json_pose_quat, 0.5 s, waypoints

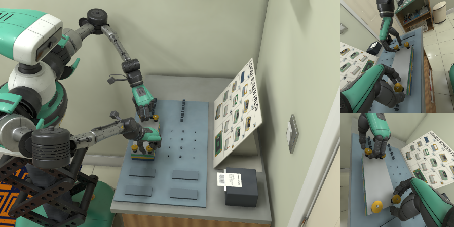R 478 -37 75, -2 -1 -100, 70 72 -2, 30, tips 15 25 124, 24 69 126, 7 70 126, -10 40 65, -22 39 59. L 418 152 78, -1 0 -100, -59 81 1, 30, tips 16 -24 124, 24 -69 126, 6 -69 125, -10 -41 61, -22 -39 55. Base. Camera 680 -966 1080, -9 75 -66, 99 10 -2
{"right": {"position": [0.478, -0.037, 0.075], "rotation": [0.006, -0.376, -0.927, 0.009], "gripper": 0.030, "thumb": [0.015, 0.025, 0.124], "index": [0.024, 0.069, 0.126], "middle": [0.007, 0.070, 0.126], "ring": [-0.010, 0.040, 0.065], "little": [-0.022, 0.039, 0.059]}, "left": {"position": [0.418, 0.152, 0.078], "rotation": [0.007, 0.311, -0.950, -0.002], "gripper": 0.030, "thumb": [0.016, -0.024, 0.124], "index": [0.024, -0.069, 0.126], "middle": [0.006, -0.069, 0.125], "ring": [-0.010, -0.041, 0.061], "little": [-0.022, -0.039, 0.055]}, "base": [0.000, 0.000, 0.000]}

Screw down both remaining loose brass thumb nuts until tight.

{"right": {"position": [0.479, -0.037, 0.075], "rotation": [0.005, -0.084, -0.996, 0.006], "thumb": [0.015, 0.024, 0.124], "index": [0.024, 0.068, 0.126], "middle": [0.007, 0.069, 0.126], "ring": [-0.010, 0.041, 0.066]}, "left": {"position": [0.418, 0.151, 0.079], "rotation": [0.007, 0.580, -0.814, -0.004], "thumb": [0.015, -0.024, 0.124], "ring": [-0.010, -0.041, 0.064], "little": [-0.021, -0.039, 0.059]}}
